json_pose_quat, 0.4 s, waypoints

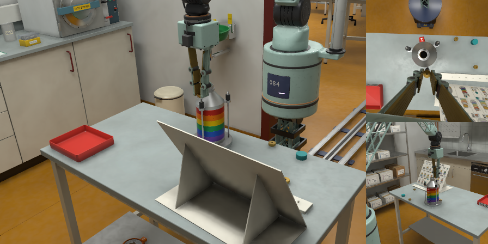R 803 57 251, 0 0 -100, 10 99 0, 24. Base. Camera 1793 890 756, -66 -62 -44, -66 75 -6
{"arm": {"position": [0.803, 0.057, 0.251], "rotation": [0.000, 0.052, 0.999, -0.002], "gripper": 0.024}, "base": [0.000, 0.000, 0.000]}

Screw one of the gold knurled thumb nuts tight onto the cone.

{"arm": {"position": [0.803, 0.057, 0.239], "gripper": 0.016}}
